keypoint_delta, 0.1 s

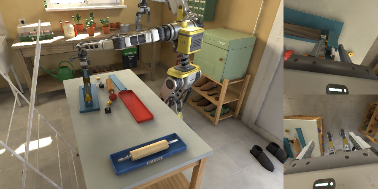R 14 308 1773, 0 100 0, 77 0 64, 110. L -419 594 1292, 0 100 0, -27 0 96, 51. Base. Camera 720, 0 51 86, 100 0 0

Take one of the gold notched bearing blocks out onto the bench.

R500500500 L500508500500500500500500500
